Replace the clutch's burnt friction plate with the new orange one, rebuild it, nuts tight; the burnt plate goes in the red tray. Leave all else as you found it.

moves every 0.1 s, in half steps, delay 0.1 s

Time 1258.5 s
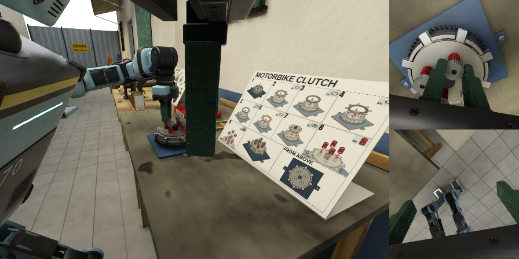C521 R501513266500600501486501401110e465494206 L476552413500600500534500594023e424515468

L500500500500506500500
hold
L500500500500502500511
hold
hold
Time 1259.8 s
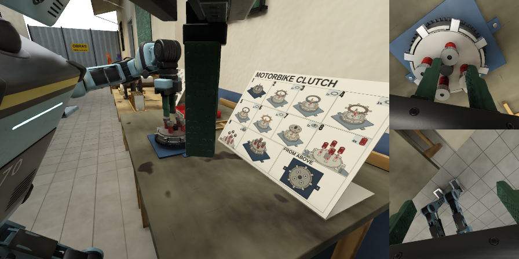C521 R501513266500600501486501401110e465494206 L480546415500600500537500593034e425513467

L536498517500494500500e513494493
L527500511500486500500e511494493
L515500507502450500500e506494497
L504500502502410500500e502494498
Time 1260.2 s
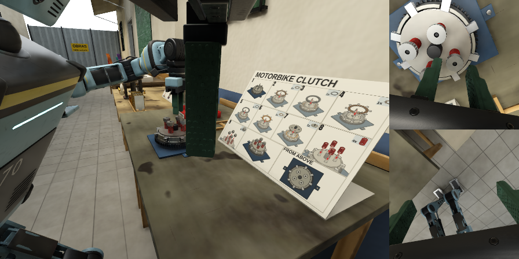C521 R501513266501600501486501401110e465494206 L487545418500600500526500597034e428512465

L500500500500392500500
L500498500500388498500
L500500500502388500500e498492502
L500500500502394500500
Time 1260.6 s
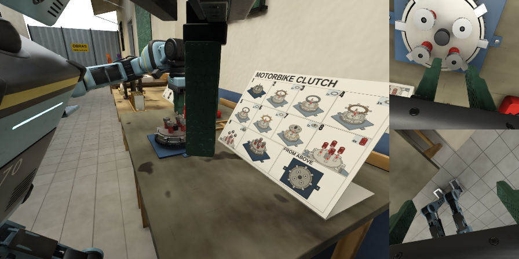C521 R501513266500600501486501401110e465494206 L487546419500600500449500586034e428512465

L500500500500434500500
L500502500500476500500
L500500500
hold
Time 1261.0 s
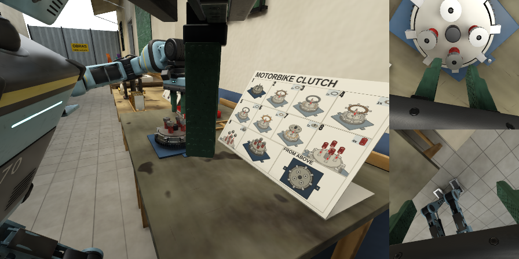C521 R501513266500600501486501401110e465493206 L487546418500600500420500559034e428511465

L500502500
L500514500
L498528500
L498530500
L500524498
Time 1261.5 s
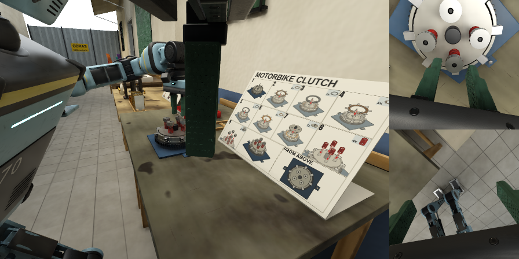C521 R501513266500600501486501401110e465493206 L487549418500600500420500560034e428512466

L500512500
L500506500
hold
hold
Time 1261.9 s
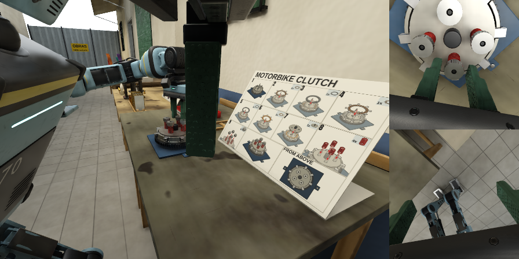C521 R501513266500600501486501401110e465493206 L487552418500600500420500560034e427513466

L500500500500500500476
hold
hold
hold
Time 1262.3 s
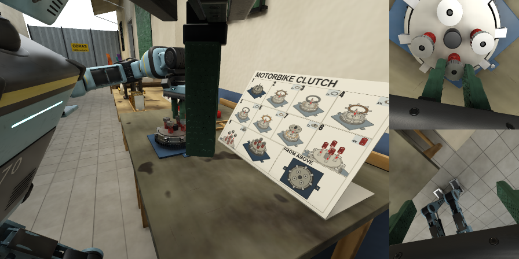C521 R501513266500600501486501401110e465493206 L487552418500600500420500560023e428513466

L500500500500506500500
L500500500500536500500e500496500
L500500500500564500500
L500500500500550500500
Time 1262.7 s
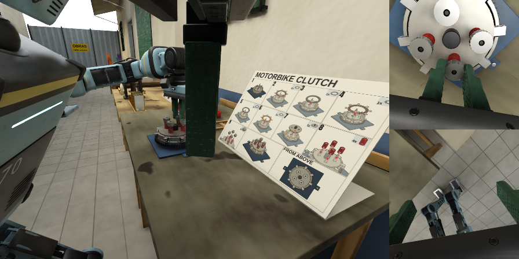C521 R501513266500600501486501401110e465494206 L487552418500600500426500568023e427513466

hold
L500500500500506500500
hold
L500500500500504500511
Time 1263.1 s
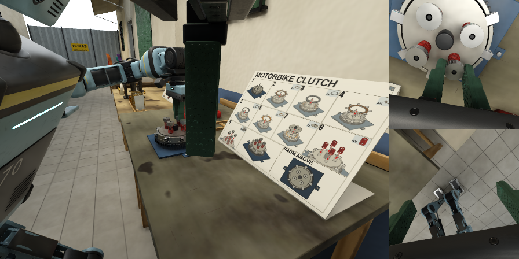C521 R501513266500600501486501401110e465494206 L487552418500600500442500582023e427513466

hold
hold
hold
L500498500
L500486500
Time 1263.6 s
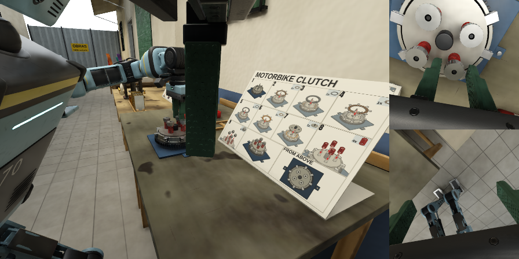C521 R501513266500600501486501401110e465494206 L487552418500600500443500582034e427513466

L498472500
L493456507
L485448516500500500536
L464452538
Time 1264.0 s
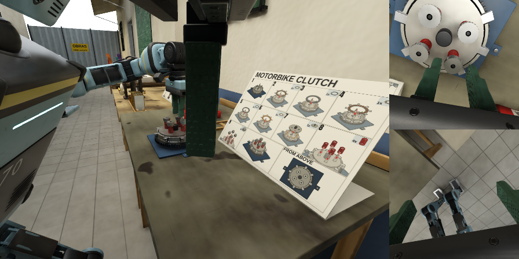C521 R501513266500600501486501401110e465494206 L486546419500600500444500583034e427511466

L441458558e433490529
L431464569e417494532
L429466571e412498529
L429468573
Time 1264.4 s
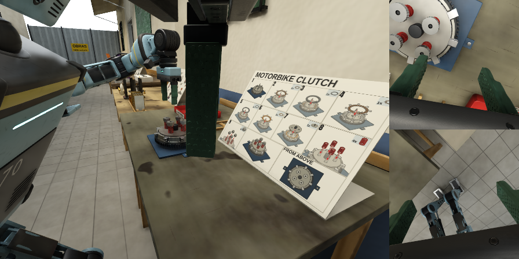C521 R501513266500600501486501401110e465494206 L475537430501600500443500582070e415509471

L431470571
L442474560498500502500
L452480547e442492504
L460484540e442482502
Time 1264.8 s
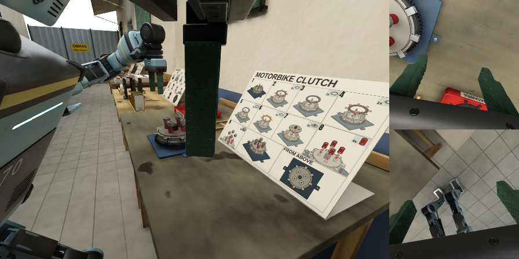C521 R500513266500600501486501401110e465494206 L460531444500600500444500583070e398511475

L467484533e454488501
L475490527500500500500e468494499
L487496515e480496500
L496498504
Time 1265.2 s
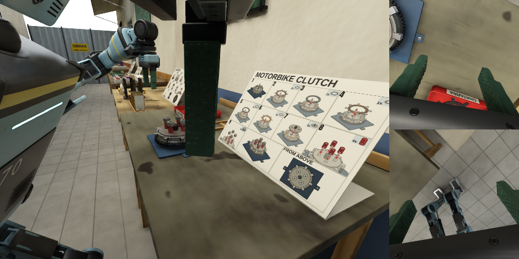C521 R500513266500600501486501401110e465494206 L453527452500600500443500582070e388508475

hold
hold
hold
hold
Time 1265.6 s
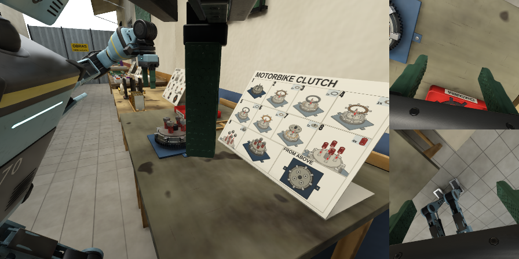C521 R501513266500600501486501401110e465493206 L452527452500600500443500582070e387508475

hold
hold
hold
hold
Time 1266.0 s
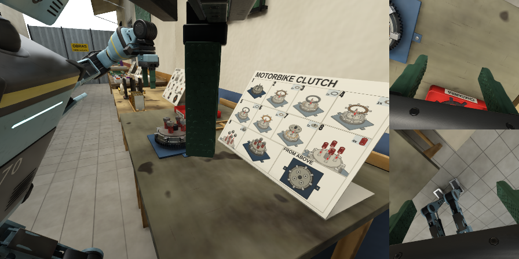C521 R501513266500600501486501401110e465493206 L452527452500600500443500582070e387508475

hold
hold
hold
hold
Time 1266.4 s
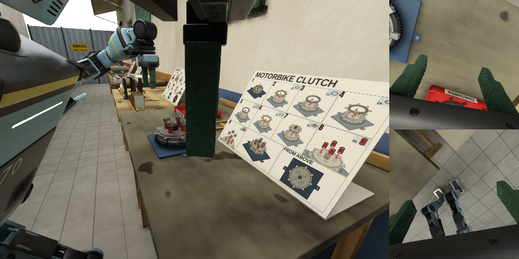C521 R501513266500600501486501401110e465493206 L452527452500600500443500582070e387508475

done
